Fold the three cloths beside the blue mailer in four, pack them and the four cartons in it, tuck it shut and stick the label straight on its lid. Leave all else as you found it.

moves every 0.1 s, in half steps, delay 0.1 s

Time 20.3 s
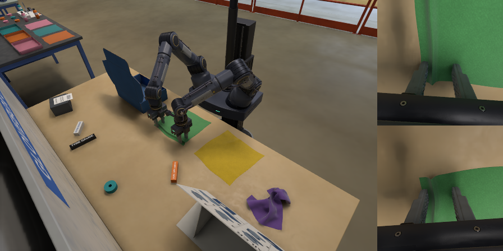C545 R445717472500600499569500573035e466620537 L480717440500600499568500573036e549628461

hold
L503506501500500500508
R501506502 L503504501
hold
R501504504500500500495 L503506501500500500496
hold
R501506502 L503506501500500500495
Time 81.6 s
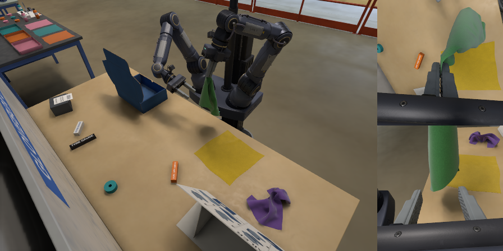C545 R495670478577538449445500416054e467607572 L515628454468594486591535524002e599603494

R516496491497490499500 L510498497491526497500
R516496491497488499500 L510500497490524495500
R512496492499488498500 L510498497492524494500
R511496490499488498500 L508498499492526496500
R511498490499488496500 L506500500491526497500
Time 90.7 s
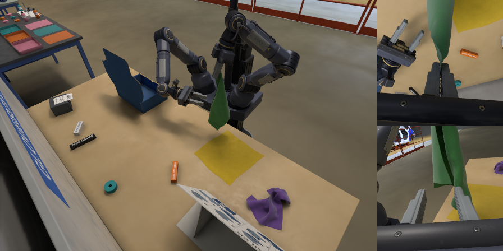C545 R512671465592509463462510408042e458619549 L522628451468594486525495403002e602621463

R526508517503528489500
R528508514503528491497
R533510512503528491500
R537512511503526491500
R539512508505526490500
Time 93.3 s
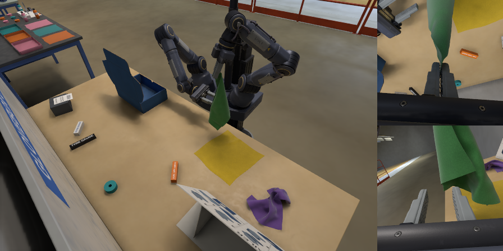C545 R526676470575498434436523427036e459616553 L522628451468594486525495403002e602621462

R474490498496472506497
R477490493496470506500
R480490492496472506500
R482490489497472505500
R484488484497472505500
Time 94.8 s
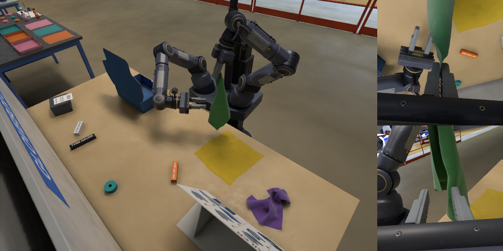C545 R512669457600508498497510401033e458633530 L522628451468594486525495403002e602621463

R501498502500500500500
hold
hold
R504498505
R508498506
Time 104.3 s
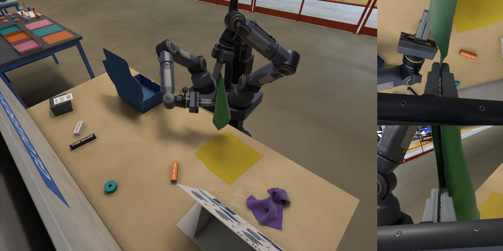C545 R524670458599510496495511401002e462629530 L522628451468594486528495404002e602621463

R483500514499506511500 L499502504502484499500
R482500514499506511500 L499504504504482499500
R478502516498508513500 L499506504504480501500
R476502516499510515500 L499506503504478501500
R475500519499510517500 L501506504504474499500
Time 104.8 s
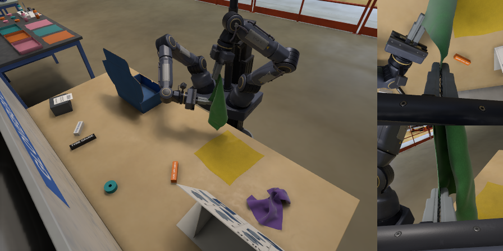C545 R519671461597520490488509401002e461623537 L521629451471594484543498410002e602619465

R473500521500510519500 L499506504504474499500
R471500522498512520500 L497506505506472500500
R471500520498512520500 L499506504506470500500
R473500519500512519500 L499508504504472501500
R475500519500510519500 L499508504504472501500
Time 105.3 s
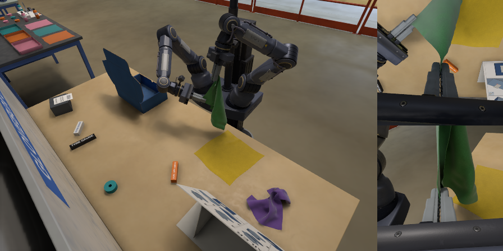C545 R512671466591536480476505403002e463615549 L521632452476595482564502424002e602616469

R475500519498510520500 L497508505506472500500e493488517
R474500517498512520500 L497508505506472500500e494482525
R475496519502512520500 L497506505506472500500e492484521
R475496519508510518500 L499506504504472499500
R476496518510508518500 L499508504506472498500
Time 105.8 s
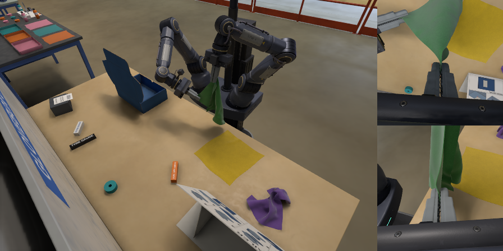C545 R505671471580552470465500406002e467609560 L520634452481596482582506444002e601612474

R476494518508510518500 L499508504506470500500
R477492520508510518500 L497508505506470500500
R479490519508510518500 L498508507504472501500
R478488518510510518500 L497510505504472501500
R479488519510508518500 L496508508506472498500
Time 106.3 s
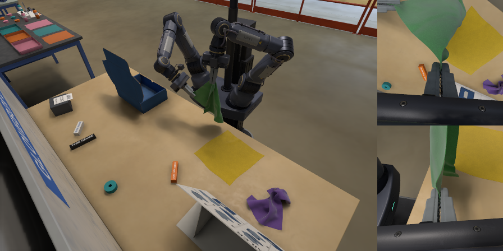C545 R497669476566568468455501410002e473605569 L520637453487598482595508471002e598611475

R476488518508508518500 L496508508506472498500
R478486518508510518500 L496510506506472500500
R481484519510510518500 L496510508506472500500
R482484516510510518500 L496508508506472500500
R480484515508510518500 L496508506506472500500
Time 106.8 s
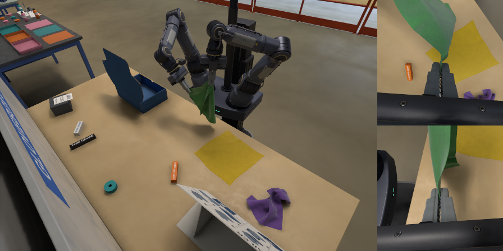C545 R492666481552580470448501414002e476603574 L518640454492599485600508496002e595611474

R482484516508508518500 L496508506504472501500
R484484516512506517500 L496508508504472499500
R483482514514506517500 L496510508506472498500
R482482514514506518500 L496510508506472500500
R484480516513506519500 L496508508506472500500
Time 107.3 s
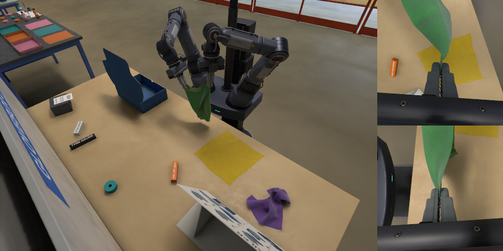C545 R487662484536590475442501419002e478602576 L517642456496599489597507523002e592611473

R487478517512506517500 L496508508506472500500
R486478515514506517500 L496508506504472501500e491506490
R483478514514506517500 L496508506504470501500
R485476513514504517500 L496508506506472500500
R487476513512504517500 L496506508506474500500
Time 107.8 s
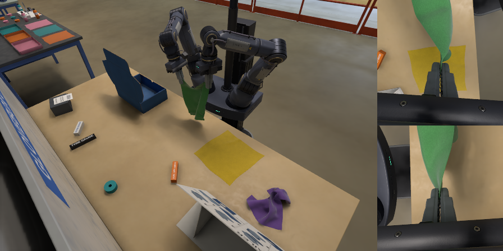C545 R482656488519597485437501422002e480602574 L516645457498600493587505548002e590612472

R489478512511504515500 L496506508504476499500
R491480511510504511500 L498506507504480499500
R492482509508504512500 L497506505504482501500
R494484506508504510500e513496487 L497504505504484501500
R496486506507502508500 L499502504502486499500
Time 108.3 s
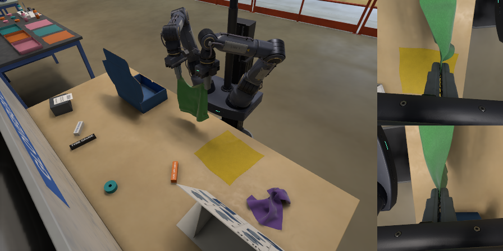C545 R479650491505600496434500425002e483601570 L514647458500600498574501567002e588612471

R496488506504502507500 L499502503502488499500
R496492506504502505500 L499500503502492499500
R497494505 L499500504500494500500
R501496504503500501500
hold
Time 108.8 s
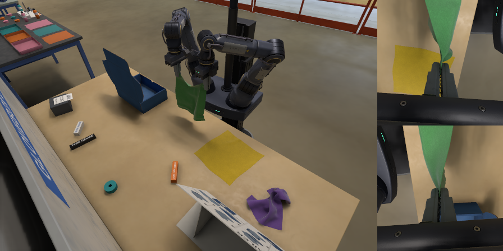C545 R478648491501600499433500426002e484601569 L514648459500600499568500573002e588612471

hold
hold
hold
hold
hold
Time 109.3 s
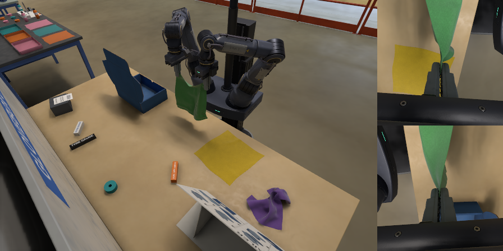C545 R478648492500600500433500426002e484601569 L514648459500600499568500573002e588611471

hold
hold
hold
hold
hold
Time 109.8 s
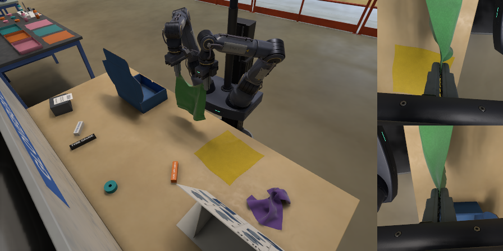C545 R478648492500600500433500426002e484601569 L514648459500600499568500573002e588611471

hold
hold
hold
hold
hold
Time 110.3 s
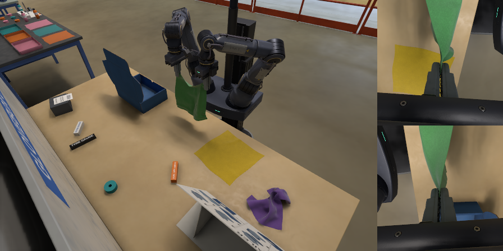C545 R478648492500600500433500426002e484601569 L514648459500600499568500573002e588611471

hold
hold
hold
hold
hold
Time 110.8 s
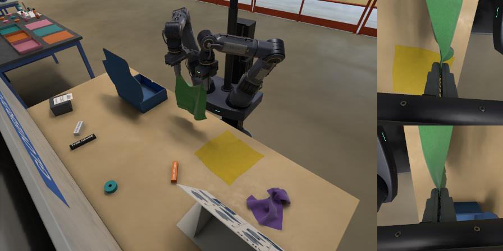C545 R478648492500600500433500426002e484601569 L514648459500600499568500573002e588611471

hold
hold
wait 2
R498498501 L500498500
R497498499 L499498498
R497500497 L497500497
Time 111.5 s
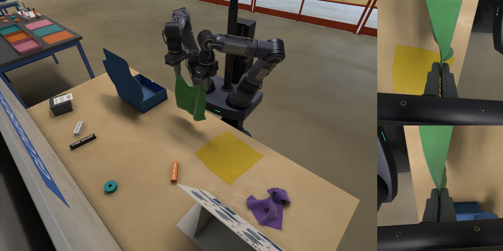C545 R478648491500600500433500426002e484601568 L514648458500600499568500573002e587612471

R494500496 L494500496
R491498492498502501500 L492500490
R490500489 L492500488
R489500487 L489500487
R487500485500502500500 L488500483500502500500
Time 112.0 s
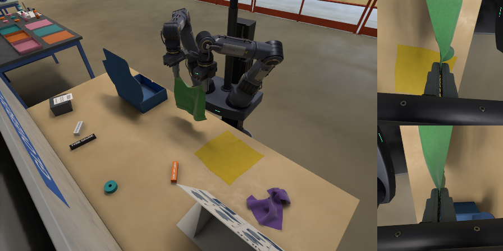C545 R476648489500600500432500427002e484601566 L512648456500600499568500573002e585613469

R484502482 L487500479
R481504479 L484500478
R478504478500502500500 L481504475501502502500
R477504476 L479504473
R477504474498502501500 L478504471
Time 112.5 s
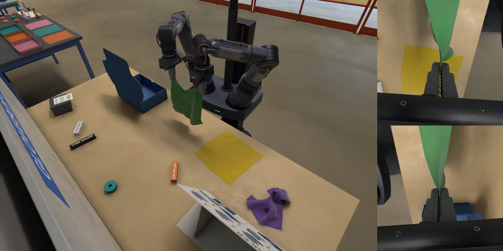C545 R471649484500600500431500428002e483603560 L508649450500600500569500572002e580615465

R477504474 L476504472500502500500
R474506473 L476506472e466512492
R472508471500502500500 L474506471e464510493
R468508473 L471506469e461516490
R467508471 L470508468
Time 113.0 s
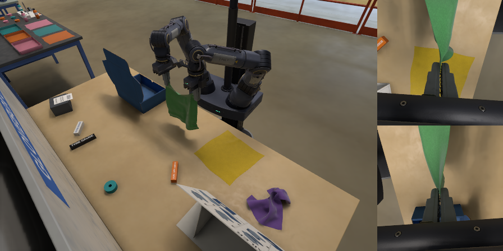C545 R463651475500600500430500429002e481608549 L500651440500600501570499571002e569620461

R470510472 L470512468
R475512476 L474512471
R482514485 L479512480
R490516495 L486514488
R501520504 L497518497
